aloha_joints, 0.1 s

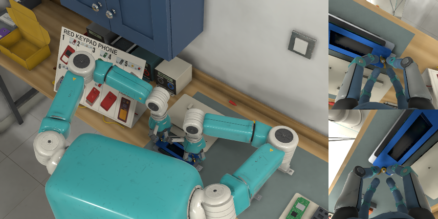R joints 79 44 -69 127 85 -93 123, 330 -112 68, 1 0 -100, 91 -41 1, 23, tips 0 -18 123, 18 0 123, 0 18 123, -19 0 123. L joints 101 34 -89 109 -84 74 -124, 377 38 68, 0 -1 -100, -80 60 0, 22, tips 0 18 123, 21 0 124, 0 -18 123, -19 0 123. Torso joints 340. Base. Camera -496 -385 1426, 57 26 -78, 37 -93 -4
[1.755, 0.592, -1.548, 1.895, -1.467, 1.285, -2.160, 0.18, 0.000, 0.018, 0.123, 0.021, 0.000, 0.124, 0.000, -0.018, 0.123, -0.019, 0.000, 0.123, 1.378, 0.762, -1.198, 2.224, 1.476, -1.619, 2.141, 0.18, 0.000, -0.018, 0.123, 0.018, 0.000, 0.123, 0.000, 0.018, 0.123, -0.019, 0.000, 0.123, 0.340, 0.000, 0.000, 0.000]

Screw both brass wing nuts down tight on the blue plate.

[1.770, 0.589, -1.560, 1.893, -1.454, 1.278, -1.701, 0.15, 0.000, 0.016, 0.123, 0.016, 0.000, 0.123, 0.000, -0.016, 0.123, -0.016, 0.000, 0.123, 1.408, 0.777, -1.225, 2.226, 1.493, -1.586, 1.686, 0.15, 0.000, -0.016, 0.123, 0.017, 0.000, 0.123, 0.000, 0.016, 0.123, -0.017, 0.000, 0.123, 0.340, 0.000, 0.000, 0.000]
